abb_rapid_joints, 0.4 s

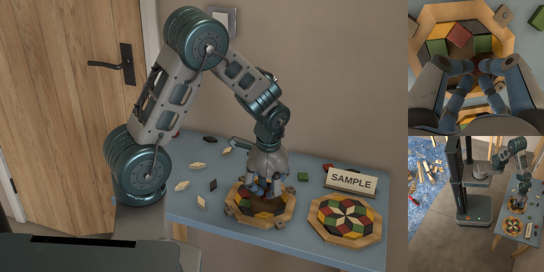R joints -10 68 23 123 -5 27 10, 431 -255 842, 11 -5 -99, 40 -91 9, 17, tips 0 -18 157, 19 0 157, 0 18 157, -19 0 157. Torso joints 583. Base. Camera -432 -164 1626, 81 7 -58, 8 -100 -1
MoveAbsJ [-10.1,68.0,23.5,123.2,-4.6,27.4,10.4], vmax, fine, tool0;
g_MoveTo 17.0;
Set_thumb [0.0,-17.8,157.4];
Set_index [19.4,0.0,157.2];
Set_middle [0.0,18.2,157.2];
Set_ring [-19.3,0.0,157.2];
Set_torso [582.5];
Set_base [0.0,0.0,0.0];

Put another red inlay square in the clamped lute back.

MoveAbsJ [-10.4,72.2,22.7,128.0,-8.6,19.3,6.7], vmax, fine, tool0;
g_MoveTo 11.1;
Set_thumb [0.0,-14.6,156.1];
Set_index [15.4,0.0,156.1];
Set_middle [0.0,14.6,156.0];
Set_ring [-15.3,0.0,156.0];
Set_base [0.1,0.0,0.0];
